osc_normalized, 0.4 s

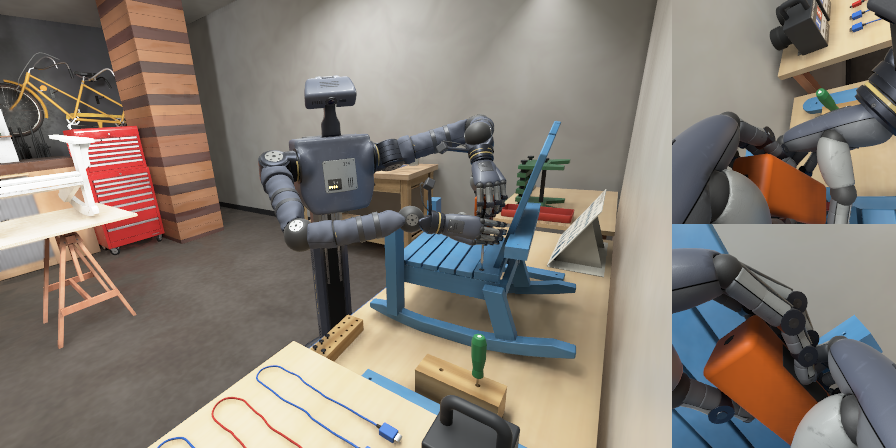R 546 275 360, -21 95 -24, 98 21 0, 65, tips 15 7 124, 21 87 125, 4 87 125, -12 87 121, -27 89 109. L 546 244 400, 1 1 -100, -89 46 0, 36, tips 3 -22 123, 22 -69 125, 6 -77 126, -13 -70 122, -27 -69 109. Base. Camera 1236 -391 664, -91 29 -30, 33 94 -7

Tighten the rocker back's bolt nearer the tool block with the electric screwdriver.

[0.000, 0.000, 0.000, 0.000, 0.000, 0.000, 1.00, 0.046, 0.326, -0.077, 0.009, -0.175, -0.015, -0.008, -0.110, 0.024, 0.000, 0.000, 0.000, 0.000, 0.000, 0.000, 0.000, 0.000, 0.000, 0.000, 0.000, 0.000, 0.56, -0.007, 0.000, 0.000, 0.000, 0.000, 0.000, 0.000, 0.000, 0.000, 0.000, 0.000, 0.000, 0.000, 0.000, 0.000, 0.000, 0.000, 0.000]
